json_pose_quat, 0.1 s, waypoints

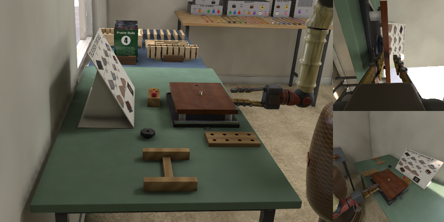R 484 -192 63, 94 35 1, -1 -1 100, 30. Base. Camera 381 1252 577, 23 -89 -38, -96 -27 4
{"arm": {"position": [0.484, -0.192, 0.063], "rotation": [0.404, 0.400, 0.578, 0.585], "gripper": 0.030}, "base": [0.000, 0.000, 0.000]}

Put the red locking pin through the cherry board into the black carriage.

{"arm": {"position": [0.478, -0.194, 0.098], "rotation": [0.404, 0.399, 0.577, 0.587]}, "base": [-0.001, -0.001, 0.000]}
